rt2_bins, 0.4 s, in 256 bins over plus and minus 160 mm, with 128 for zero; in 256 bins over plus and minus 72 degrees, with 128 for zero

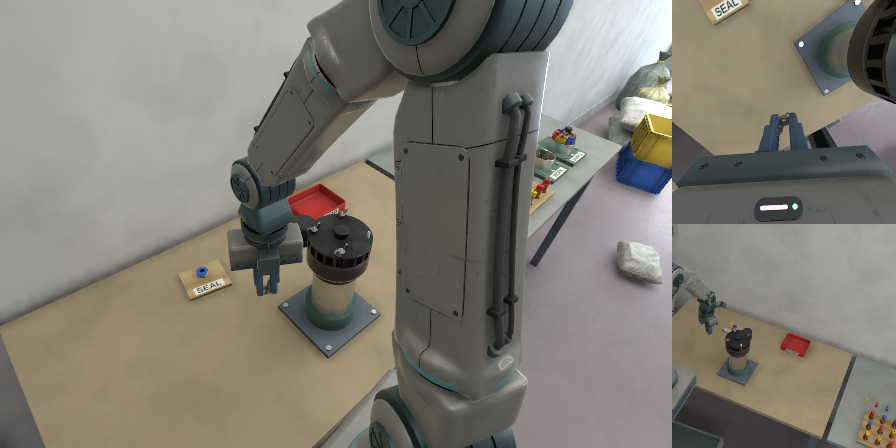R 407 -79 995, -1 0 -100, -56 -83 0, 12. Base. Camera 65 210 1529, 45 -61 -65, -75 -66 10

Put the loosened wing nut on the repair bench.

0 131 137 53 128 128 118 252 128 128 128
